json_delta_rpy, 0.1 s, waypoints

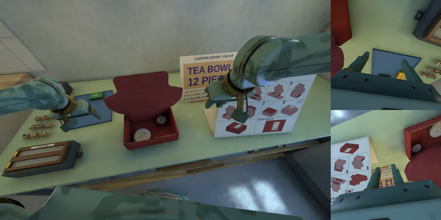R 432 -140 238, 32 6 -95, -21 98 -1, 30. L 393 387 123, 23 7 -97, -33 94 -1, 90. Base. Head 6 52. Camera 152 8 540, 62 6 -78, 10 -100 0

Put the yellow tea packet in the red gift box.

{"right": {"position": {"x": 0.8, "y": 0.6, "z": -0.8}}, "left": {"position": {"x": 16.8, "y": 28.2, "z": -3.3}, "rotation": {"roll": -0.5, "pitch": 1.3, "yaw": -2.0}}, "base": {"forward": -0.3, "left": 0.2, "turn_left": 0.0}, "head": {"pan": -0.1, "tilt": 0.0}}
